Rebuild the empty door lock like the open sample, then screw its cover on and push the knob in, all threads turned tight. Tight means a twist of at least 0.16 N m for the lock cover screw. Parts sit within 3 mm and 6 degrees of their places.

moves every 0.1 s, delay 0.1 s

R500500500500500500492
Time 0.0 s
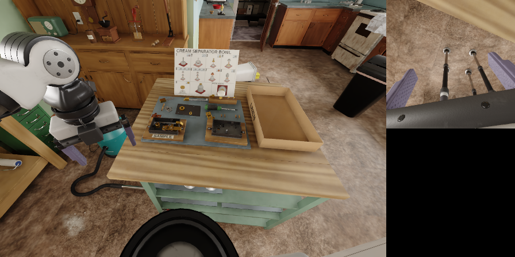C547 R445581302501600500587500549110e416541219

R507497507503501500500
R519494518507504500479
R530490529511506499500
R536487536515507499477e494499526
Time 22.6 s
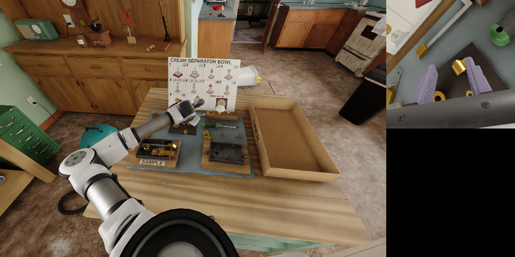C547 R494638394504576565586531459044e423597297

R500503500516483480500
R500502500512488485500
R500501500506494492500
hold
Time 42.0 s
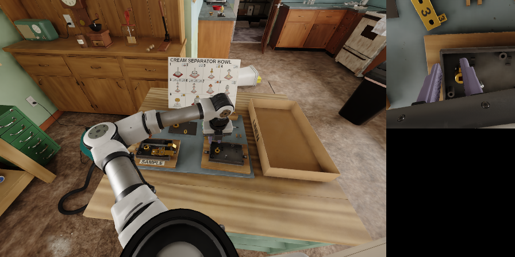C547 R522633353503598518600496507032e437584314

R484495546519474489504e488515487
R483495547516474488500
R482496549512472486500
R480498549506471485500
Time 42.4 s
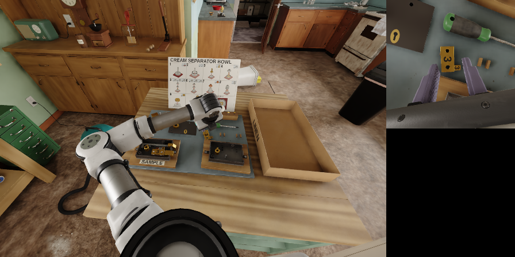C547 R516631373506590543587474541036e432589309

R480501548498471486500
R481503545490471488500
R482505541483473490500
R483506537480474493500
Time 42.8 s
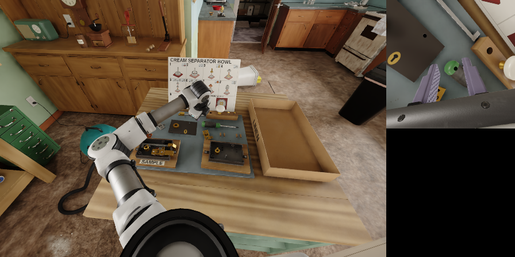C547 R507631393504592539556466576036e436594311

R483506535479474495500
R485508532481475497500
R487512529483478499500
R490518522486483500500
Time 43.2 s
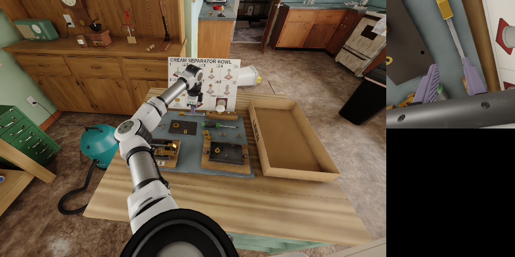C547 R500635408502599511521489597036e452589323

R494523512492490501500
R497522505497496501500
R499512501
hold
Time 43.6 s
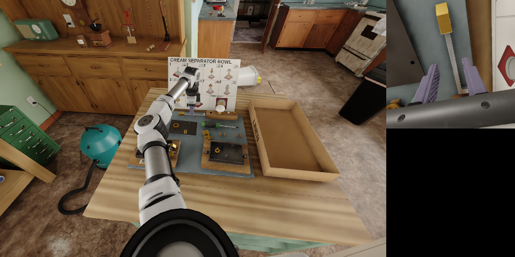C547 R498643413500600499507501600036e465589329

hold
hold
R501503503500501500500
R501505504500502500500
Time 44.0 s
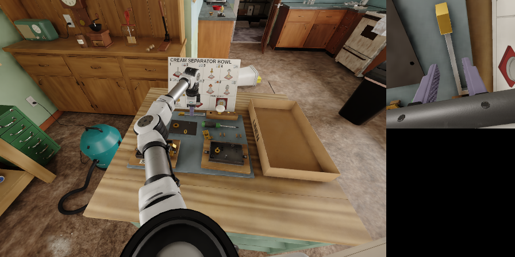C547 R498643413500600500508500600036e465589329

R502508503
R500510501
R500511500
R500511500
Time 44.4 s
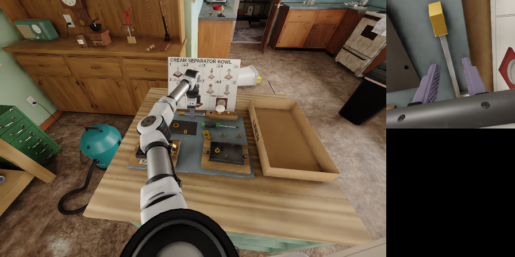C547 R498647414500600500510500600036e467590330

R500508500
R500504500
R500502500500500500464
hold
hold
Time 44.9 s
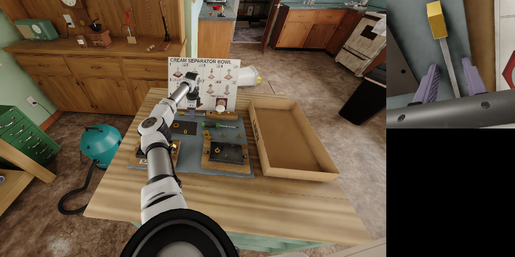C547 R498649414500600500510500600036e467592330

hold
hold
hold
hold
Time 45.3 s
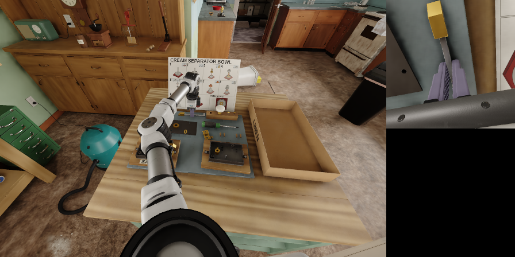C547 R498649414500600500510500600007e467592330

hold
R500499501
R500496501
R500489500
R500481500
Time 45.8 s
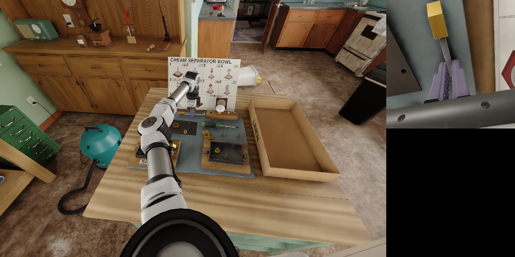C547 R498648414500600500510500600007e467591329

R500472500
R501465499500501500500
R503458494500507500500
R507458488500515500500
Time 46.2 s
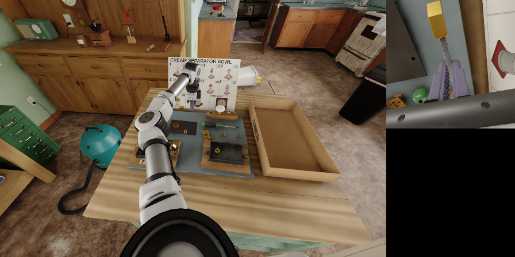C547 R499636414500600500511500599007e466586330

R511471482500524501500
R514488478500531500500
R515498476499534500500
R515500475499535500500
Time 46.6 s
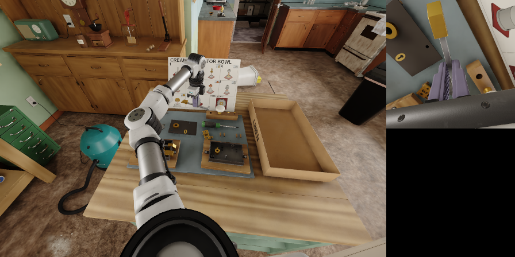C547 R503626406500600501548499588007e461581328

R516500474500535500500e488509494
R515500475500534500500e489507494
R515500476500534500500e489494495
R515500475499534500500e489489495
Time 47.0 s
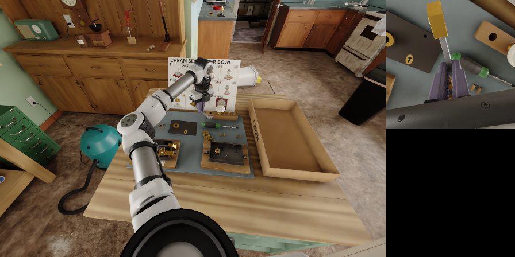C547 R510626395500600501585500552007e455585325

R516499475499534500500
R516500475500534500500
R516500475500535500500
R516500475499535500500
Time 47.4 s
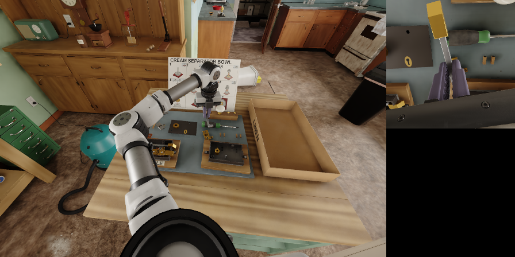C547 R517626384500600501600500504007e451581323

R515499475499534500500
R515500475500534500500
R515500475500534500500e496493498
R516500475500534500500e497487499
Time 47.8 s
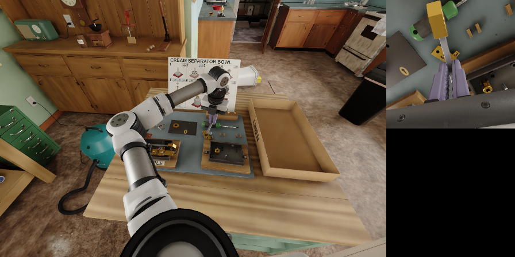C547 R523626373500600500588500453007e450581323

R516499475500534500500
R516499475500535500500
R515500475499535500500
R515500476499534500500
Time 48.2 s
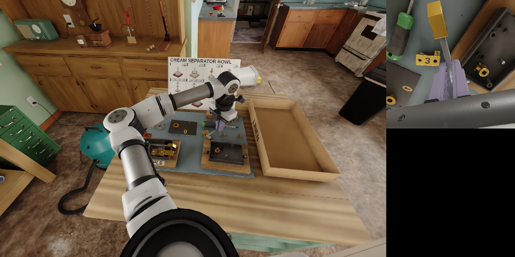C547 R530626362500600501554500416007e449578322

R516500475500534500500
R516502475500534500500
R514510477500532500500
R512519481500527500500
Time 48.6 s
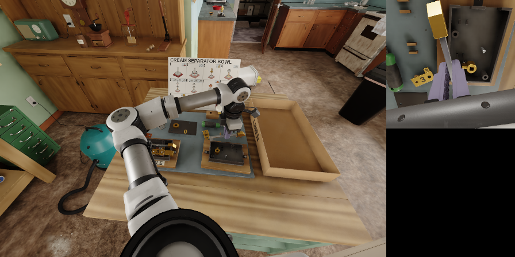C547 R537626351500600500506500400007e451578323

R508525488500516500500e503516501
R503525495500506500500
R500517499
hold
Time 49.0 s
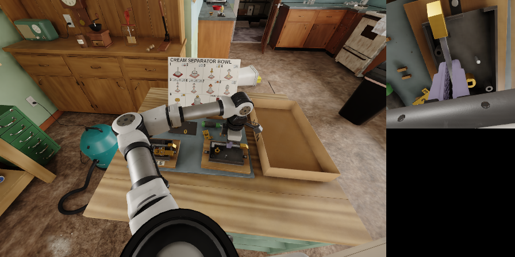C547 R539636347500600500485500401007e452583324

R500500500500500500500
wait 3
R500500500
R500501500
hold
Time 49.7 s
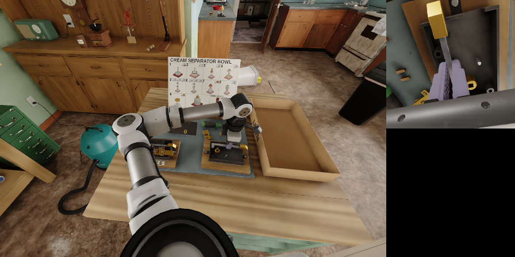C547 R539637347500600500485500401007e452584324

R500502500
R500504500
R500505500
R500505500
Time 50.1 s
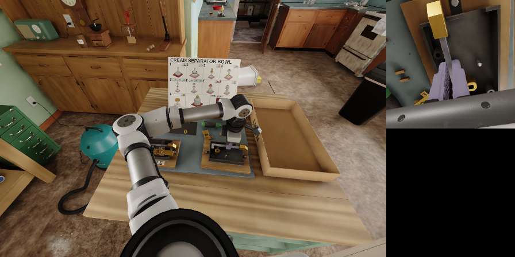C547 R539638347500600500485500401007e452585324

R500504500
R500504500
R500505500
R500505500
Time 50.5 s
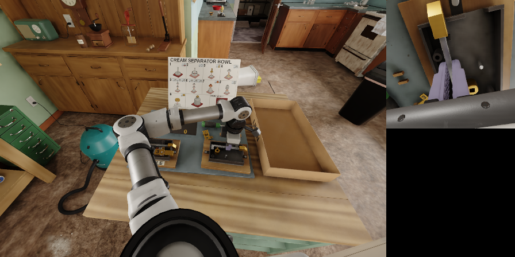C547 R539640347500600500485500401007e452586324

R500505500
R500504500
R500504500
R500504500
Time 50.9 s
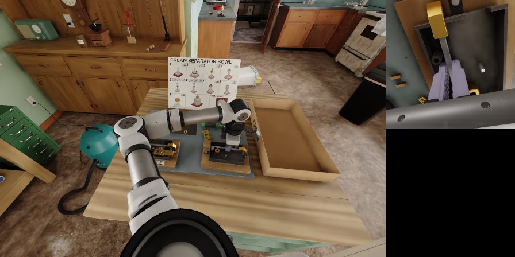C547 R539642347500600500485500401007e452587323

R500503500
hold
hold
R500500500
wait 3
R500500500500500500510
R500500500500500500505
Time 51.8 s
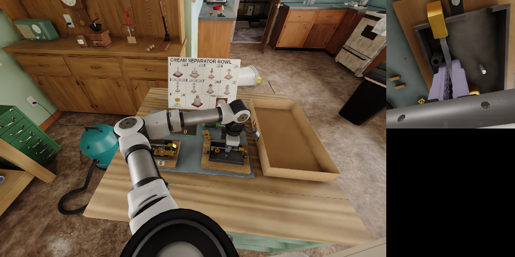C547 R539643347500600500485500401007e452587323

hold
hold
hold
hold
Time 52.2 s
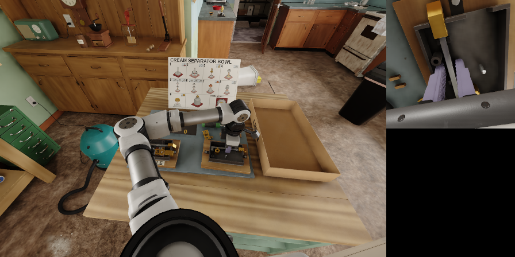C547 R539643347500600500485500401017e452587323

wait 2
R500499500
R500495500
R500489500
R500481500
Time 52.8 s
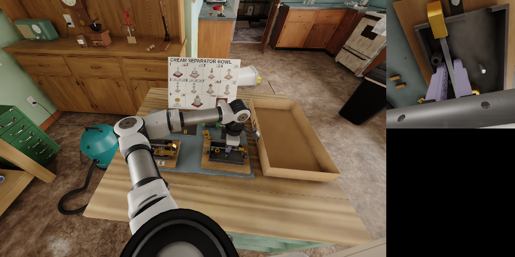C547 R539642347500600500485500401012e452586323

R497479502501497500503
R489483509504487500500
R481490515507478499505
R475495519510472498500
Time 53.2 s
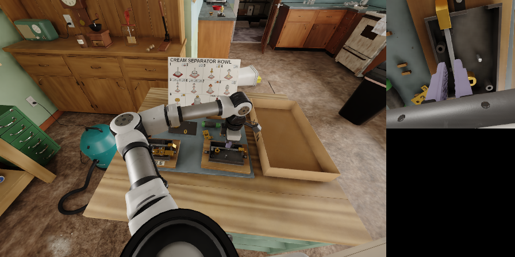C547 R537635349500600503493503400012e450582323

R473497521511470497508
R473497522511469495500e478505484
R473497522511470494500
R472497522511470493500
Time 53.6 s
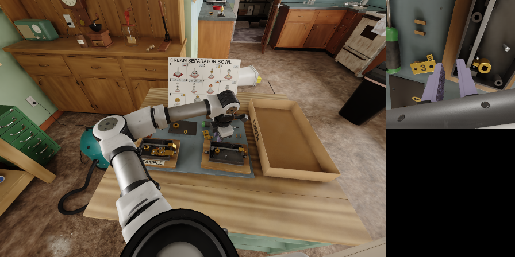C547 R526633357500598518536517408020e441582317

R472498521511470492505
R473497521511470491500
R473497521511471490503
R473497521510471489500
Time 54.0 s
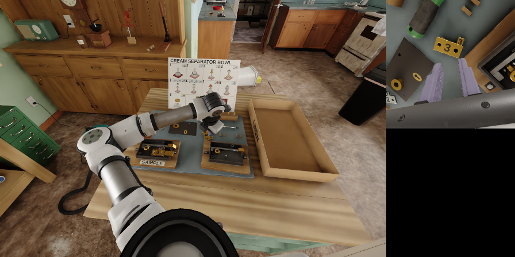C547 R514633367500594534574523437025e433586310

R472498521509471487503
R472498521507471486500
R471498521506471486500
R471499521504471485500
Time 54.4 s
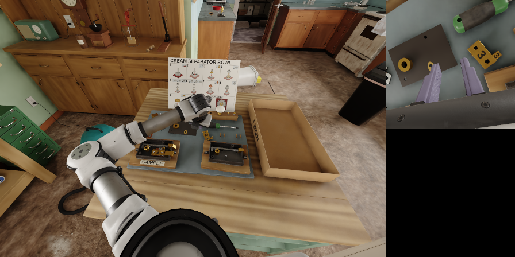C547 R503632376500589545597512477031e427593302

R472500520503471484500
R471500519501471484500
R471500519499471485503
R471501519498471485500
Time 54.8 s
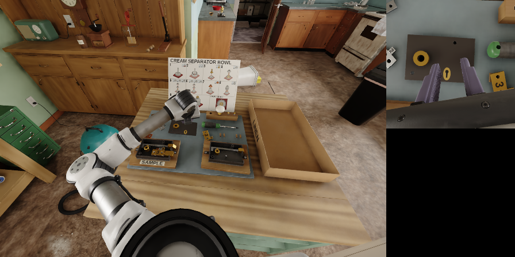C547 R490631385500587548597489521031e425600297

R472502518496471485500
R472502518494471486500
R473502517493471487500
R474502516492471488500
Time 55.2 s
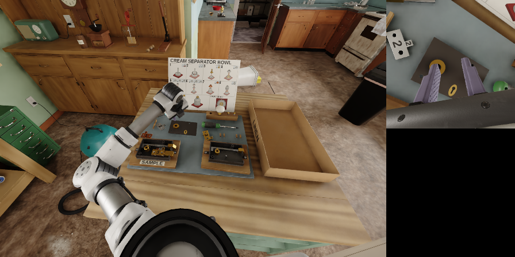C547 R478632393499591542574472561034e427604298

R473503516491471489500
R473503516490471490500
R473503516490471491500
R474502516490470492500e515492519
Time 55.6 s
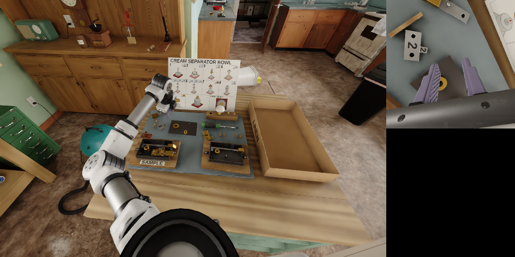C547 R466633400499596529536474589034e432603304

R474502516490469494500
R474502516490469495500
R473504515490470496500
R474509515490471498500
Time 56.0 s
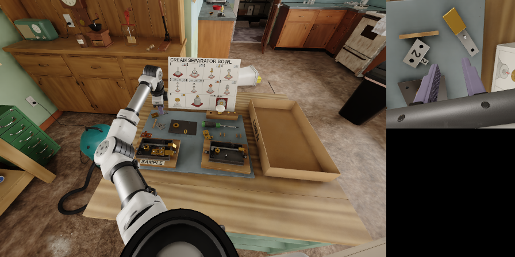C547 R455633407500599513490487599034e439597313

R478516513491475499500
R487522508495485500500
R494522503498493501500
R497513501
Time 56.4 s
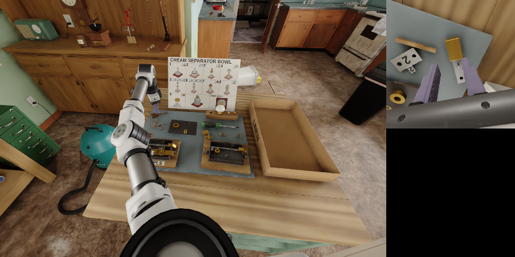C547 R446639412501600500456500590034e450590322

hold
hold
R499502504501501500500
R499505507500502500500
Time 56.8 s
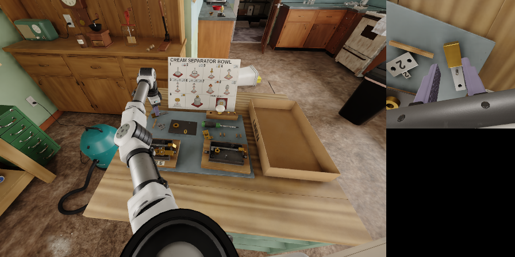C547 R446643413500600500454500589034e451591323

R500509505
R500511502
R499512500
R499511500
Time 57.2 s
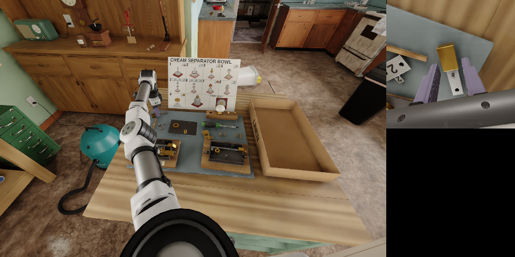C547 R445647414500600500456500590034e455590325

R500509500
R500505500
hold
hold
R500503500500500500466
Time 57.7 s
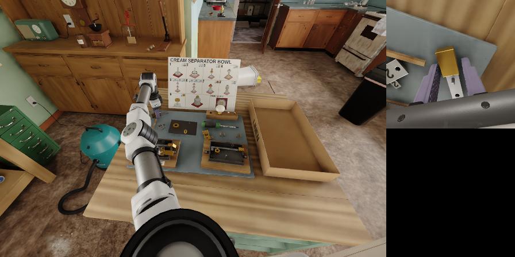C547 R445649414500600500456500590034e456592325

hold
hold
hold
hold
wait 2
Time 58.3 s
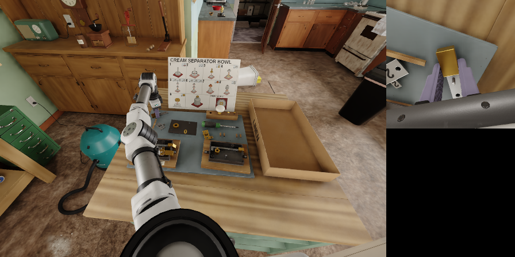C547 R445649414500600500456500590023e455592325

hold
R500500501
R500496501
R500489500
R500481499
R501473498500502500500
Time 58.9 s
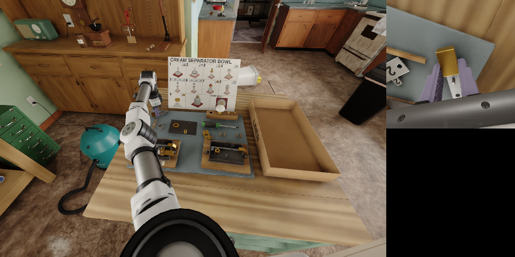C547 R445646414500600500456500590023e455591324

R505468496500506500500
R517472489500517500500
R528482480500528500500
R532493475500533500500
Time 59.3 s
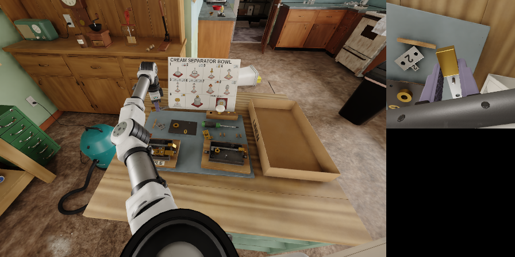C547 R450635411499600500472499596023e450588322

R533497474500534499500
R534499474499535499500e481502485
R534500475499535500500e483493488
R534500475499535500500e485490489
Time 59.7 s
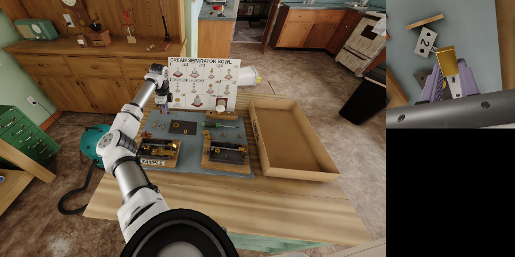C547 R464634400499600501523499597023e440593315

R534500475499535500500e488491491
R534500474499535500500e491494493
R534500474499535499500e494498495
R534500475499534499500e495491497
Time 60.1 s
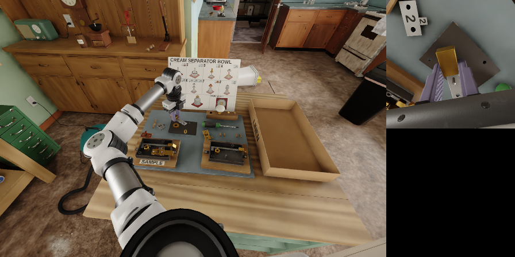C547 R479634388499600500568500573023e435590311

R534500475500534500500e496489498
R534499475500534500500
R534500475499535500500
R534500475499535500500
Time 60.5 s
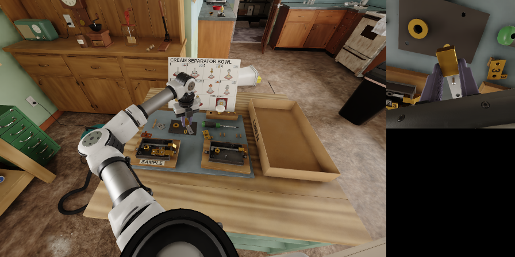C547 R493634378500600500595500531023e433587310

R533499475500534500500
R533499475500534500500
R534499475500534500500
R534500475499534500500
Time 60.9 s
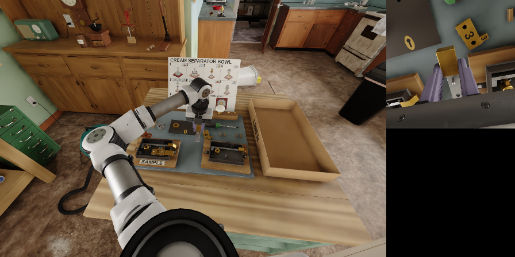C547 R508634367500600500598500479023e435586312

R533500474499534500500e511502509
R533499474500534500500e513502510
R534499475500534499500e515500511
R534499475499534500500e516499512
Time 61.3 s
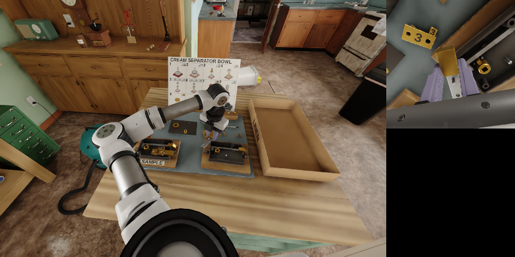C547 R522633355500600500575501434023e440586316

R534500475500534500500e519499513
R534500475500534500500e520500513
R533499475500534500500
R533499474499534500500
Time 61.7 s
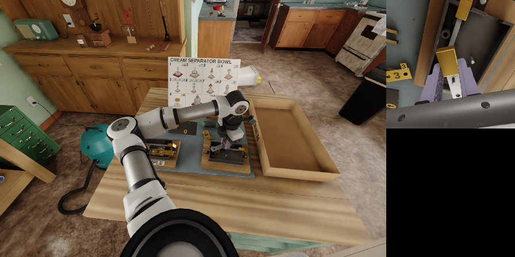C547 R536633344500600500533500405023e448586321

R532501475499533500500
R526506481500526500500
R517511487500517500500
R508509494500508500500
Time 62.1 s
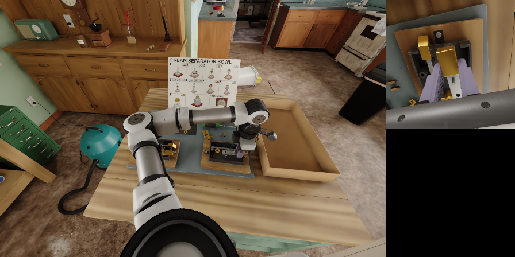C547 R548635335500600500490500401023e458585327

R503503498500503499500
R500500500
hold
hold
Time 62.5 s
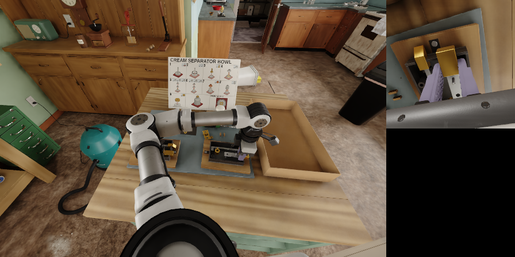C547 R550637334500600500485500401023e460587327

hold
hold
R499500501
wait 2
R500501500
R500503500
